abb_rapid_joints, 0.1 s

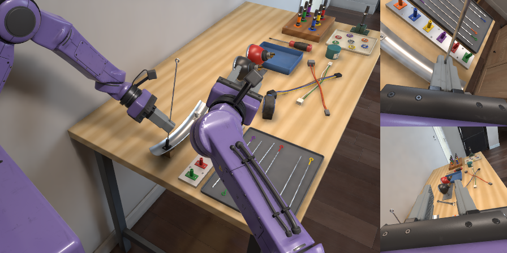R joints 88 53 107 124 6 60 68, 590 -81 335, 92 38 -5, 36 -90 -25, 40. L joints 145 -2 -6 112 104 -61 75, 541 129 97, 36 -71 -60, -78 -58 22, 2. Torso joints 648. Camera 61 -434 742, 53 53 -66, 70 -71 0
T_ROB_R: MoveAbsJ [87.8,52.6,107.0,123.6,6.1,60.2,68.4], vmax, fine, tool0;
T_ROB_R: g_MoveTo 39.7;
T_ROB_L: MoveAbsJ [145.5,-1.9,-6.1,112.4,103.9,-60.5,75.1], vmax, fine, tool0;
T_ROB_L: g_MoveTo 2.2;
Set_torso [647.6];

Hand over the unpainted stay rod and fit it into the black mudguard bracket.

T_ROB_R: MoveAbsJ [87.8,52.6,107.0,123.6,6.0,60.2,68.4], vmax, fine, tool0;
T_ROB_L: MoveAbsJ [144.5,-2.5,-6.3,112.6,105.5,-60.9,73.7], vmax, fine, tool0;
T_ROB_L: g_MoveTo 0.0;
